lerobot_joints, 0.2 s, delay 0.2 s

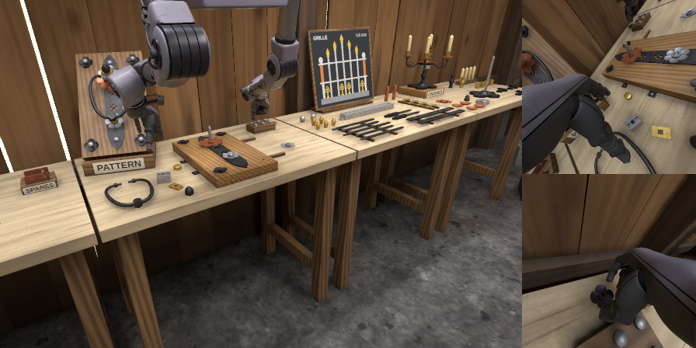R joints 13 6 54 -19 -34 63, 545 -369 854, 17 18 -97, 71 -71 -1, 13, tips 15 27 108, 23 66 110, 5 44 74, -11 40 66, -27 38 59. L joints -55 1 137 22 -51 -37, 160 220 974, 0 0 -100, -88 48 0, 96, tips 15 12 123, 26 -105 124, 5 -106 125, -16 -106 122, -40 -102 103. Torso joints 663. Base. Camera -866 449 1323, 77 -47 -43, -53 -85 -3
{"right_j1.pos": 13.1, "right_j2.pos": 6.4, "right_j3.pos": 54.3, "right_j4.pos": -19.1, "right_j5.pos": -33.6, "right_j6.pos": 63.2, "right_grip.pos": 13, "right_thumb_x.pos": 15.1, "right_thumb_y.pos": 27.2, "right_thumb_z.pos": 108.1, "right_index_x.pos": 22.6, "right_index_y.pos": 66.1, "right_index_z.pos": 110.1, "right_middle_x.pos": 5.0, "right_middle_y.pos": 43.6, "right_middle_z.pos": 74.0, "right_ring_x.pos": -11.3, "right_ring_y.pos": 39.8, "right_ring_z.pos": 65.9, "right_little_x.pos": -27.0, "right_little_y.pos": 37.6, "right_little_z.pos": 59.3, "left_j1.pos": -54.9, "left_j2.pos": 0.8, "left_j3.pos": 137.1, "left_j4.pos": 21.9, "left_j5.pos": -50.6, "left_j6.pos": -37.2, "left_grip.pos": 100, "left_thumb_x.pos": 15.0, "left_thumb_y.pos": 12.0, "left_thumb_z.pos": 123.1, "left_index_x.pos": 25.9, "left_index_y.pos": -105.4, "left_index_z.pos": 124.4, "left_middle_x.pos": 5.0, "left_middle_y.pos": -106.2, "left_middle_z.pos": 125.3, "left_ring_x.pos": -16.1, "left_ring_y.pos": -106.3, "left_ring_z.pos": 121.7, "left_little_x.pos": -39.7, "left_little_y.pos": -102.0, "left_little_z.pos": 103.2, "t1.pos": 663.2, "forward.pos": 0.0, "left.pos": 0.0, "turn_left.pos": 0.0}

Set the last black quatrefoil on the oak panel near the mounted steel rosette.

{"right_j1.pos": 16.7, "right_j2.pos": 6.2, "right_j3.pos": 41.5, "right_j4.pos": -25.9, "right_j5.pos": -24.8, "right_j6.pos": 70.4, "right_grip.pos": 11, "right_thumb_x.pos": 15.6, "right_thumb_y.pos": 29.7, "right_thumb_z.pos": 108.1, "right_index_x.pos": 22.1, "right_index_y.pos": 62.1, "right_index_z.pos": 109.1, "right_middle_x.pos": 5.0, "right_middle_y.pos": 43.6, "right_middle_z.pos": 74.1, "right_ring_x.pos": -11.3, "right_ring_y.pos": 39.8, "right_ring_z.pos": 66.0, "right_little_x.pos": -27.2, "right_little_y.pos": 37.5, "right_little_z.pos": 59.3, "left_j1.pos": -54.9, "left_j2.pos": 0.8, "left_j3.pos": 137.1, "left_j4.pos": 21.9, "left_j5.pos": -50.6, "left_j6.pos": -37.1, "left_grip.pos": 100, "left_thumb_x.pos": 15.0, "left_thumb_y.pos": 11.9, "left_thumb_z.pos": 123.1, "left_index_x.pos": 25.9, "left_index_y.pos": -105.4, "left_index_z.pos": 124.4, "left_middle_x.pos": 5.0, "left_middle_y.pos": -106.2, "left_middle_z.pos": 125.3, "left_ring_x.pos": -16.1, "left_ring_y.pos": -106.3, "left_ring_z.pos": 121.7, "left_little_x.pos": -39.7, "left_little_y.pos": -102.0, "left_little_z.pos": 103.2, "t1.pos": 663.3, "forward.pos": -0.1, "left.pos": 0.1, "turn_left.pos": 0.0}
